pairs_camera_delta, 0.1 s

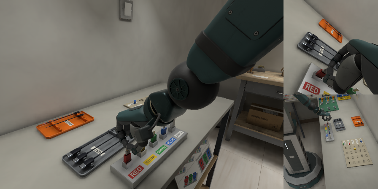R -34 133 392, -12 91 40, -66 -38 65, 0, tips 18 38 106, 19 51 108, 7 45 63. Base. Camera 328, 5 -94 -35

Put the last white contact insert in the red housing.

position x=+0 y=+1 z=+0 rotation rx=+0.2 ry=+0.0 rz=+0.1 thumb thumb_x=+1 thumb_y=+4 thumb_z=-2 index index_x=+1 index_y=-4 index_z=-2 middle middle_x=+0 middle_y=+0 middle_z=+0 | base forward=+0 left=+0 turn_left=+0.0
